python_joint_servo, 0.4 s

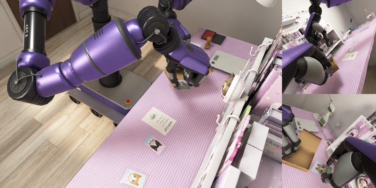R joints 55 48 -39 113 65 -80 9, 744 -302 196, 0 0 -100, 78 63 0, 20, tips 27 51 217, 27 115 219, 12 79 110, -17 74 98, -39 73 89. L joints 85 24 -110 124 -4 -56 92, 608 -136 105, 35 -37 -86, -60 63 -50, 0, tips 34 -98 206, 37 -118 221, 7 -116 220, -17 -70 116, -37 -69 104. Torso joints 411. Camera 912 -894 816, -35 54 -76, 84 55 0
right.servo_j([0.952, 0.839, -0.677, 1.976, 1.143, -1.388, 0.158])
right.gripper.move(0.020)
right.move_thumb(0.027, 0.051, 0.217)
right.move_index(0.027, 0.115, 0.219)
right.move_middle(0.012, 0.079, 0.110)
right.move_ring(-0.017, 0.074, 0.098)
right.move_little(-0.039, 0.073, 0.089)
left.servo_j([1.481, 0.411, -1.925, 2.172, -0.065, -0.979, 1.611])
left.gripper.move(0.000)
left.move_thumb(0.034, -0.098, 0.206)
left.move_index(0.037, -0.118, 0.221)
left.move_middle(0.007, -0.116, 0.220)
left.move_ring(-0.017, -0.070, 0.116)
left.move_little(-0.037, -0.069, 0.104)
torso.move(0.411)

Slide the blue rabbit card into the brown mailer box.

right.servo_j([0.976, 0.765, -0.753, 2.038, 1.058, -1.406, 0.123])
right.gripper.move(0.005)
right.move_thumb(0.028, 0.062, 0.214)
right.move_index(0.029, 0.103, 0.216)
right.move_ring(-0.018, 0.075, 0.098)
right.move_little(-0.038, 0.072, 0.089)
left.servo_j([1.481, 0.412, -1.925, 2.172, -0.065, -0.975, 1.611])
left.move_thumb(0.033, -0.102, 0.204)
left.move_index(0.037, -0.114, 0.220)
left.move_middle(0.007, -0.113, 0.219)
left.move_little(-0.037, -0.068, 0.104)
